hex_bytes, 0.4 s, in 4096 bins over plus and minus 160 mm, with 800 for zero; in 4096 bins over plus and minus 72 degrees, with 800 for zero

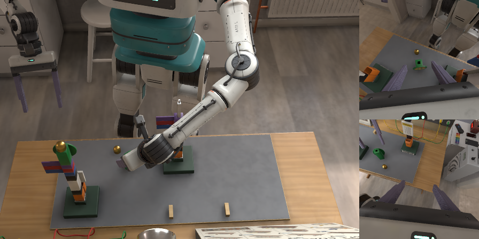R -422 987 834, 10 85 -52, -98 0 -20, 96. L -131 1054 691, -35 82 46, 79 0 61, 84. Base. Camera 1148, 1 78 62, 100 -1 0

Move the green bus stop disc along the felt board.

8008008008008008004077F180082D800800800587800800800
